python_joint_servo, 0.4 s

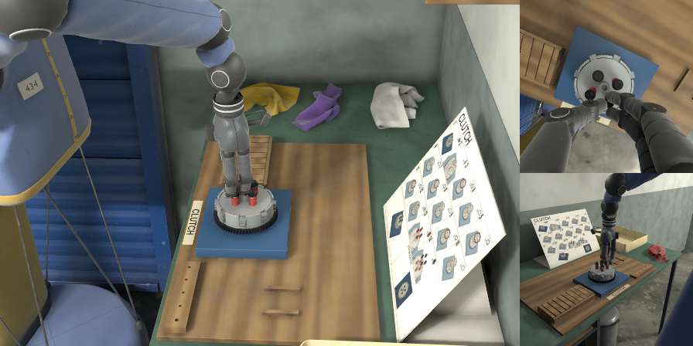R joints 130 29 -125 122 -60 21 -123, 639 -117 931, 1 0 -100, 52 -86 1, 0, tips 0 -10 176, 15 9 177, -15 11 178. Torso joints 554. Base. Camera 1049 -1318 1805, -23 80 -56, 96 26 -3
arm.servo_j([2.267, 0.503, -2.188, 2.135, -1.052, 0.368, -2.144])
arm.gripper.move(0.000)
arm.move_thumb(0.000, -0.010, 0.176)
arm.move_index(0.015, 0.009, 0.177)
arm.move_middle(-0.015, 0.011, 0.178)
torso.move(0.554)
base.move(0.000, 0.000, 0.000)

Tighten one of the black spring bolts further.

arm.servo_j([2.230, 0.520, -2.139, 2.122, -1.106, 0.363, -1.342])
arm.move_thumb(0.000, 0.002, 0.171)
arm.move_index(0.015, 0.002, 0.174)
arm.move_middle(-0.015, 0.002, 0.174)
